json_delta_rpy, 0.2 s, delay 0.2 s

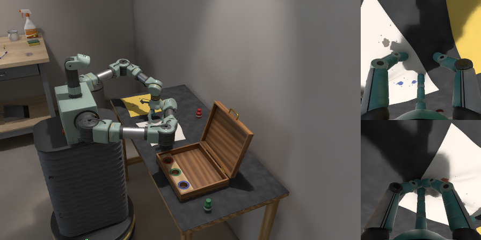R 501 -119 14, 0 0 -100, 3 100 0, 2, tips 0 -7 146, 9 4 145, -8 5 144. L 512 123 16, 0 3 -100, 6 100 3, 60, tips 0 38 147, 34 -19 147, -33 -19 147. Base. Camera -111 -1547 1217, 36 74 -56, 91 -42 3

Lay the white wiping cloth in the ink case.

{"right": {"grip": 0.00}, "left": {"position": {"x": 0.2, "y": -2.5, "z": 0.3}, "grip": 0.24, "thumb": {"thumb_x": 0.0, "thumb_y": -5.8, "thumb_z": 0.0}, "index": {"index_x": -3.1, "index_y": 2.0, "index_z": 0.0}, "middle": {"middle_x": 3.0, "middle_y": 2.0, "middle_z": 0.0}}}
